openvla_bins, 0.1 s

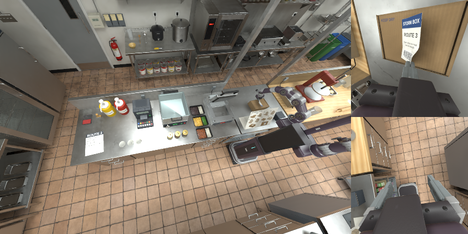R 1794 296 1300, 35 33 88, 20 89 -41, 94. L 1271 -272 1791, 40 36 84, -92 23 33, 0. Base. Camera 1540, 6 -43 -90

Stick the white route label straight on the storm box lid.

128 128 128 128 128 128 255 126 130 132 128 128 128 1 128 128 128
